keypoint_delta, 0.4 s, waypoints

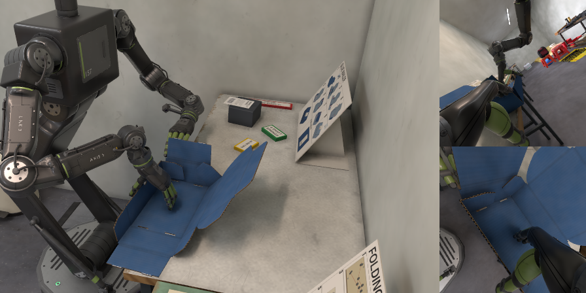R -179 800 1008, -29 96 -2, 95 29 7, 96, tips 15 -12 123, 21 106 124, 4 106 125, -12 107 122, -28 103 103. L -135 786 1234, -14 83 -55, 21 56 80, 96, tips 15 12 123, 21 -104 125, 4 -105 125, -13 -107 121, -28 -104 103. Base. Camera 1614, 2 52 86, 100 -4 0

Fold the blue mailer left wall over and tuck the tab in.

R517506498484485500478502499t500500501i500500500m500508499r500500500l500501500 L527477487488481464497499512t500482501i500512500m500516500r500517500l500514506 B500500500
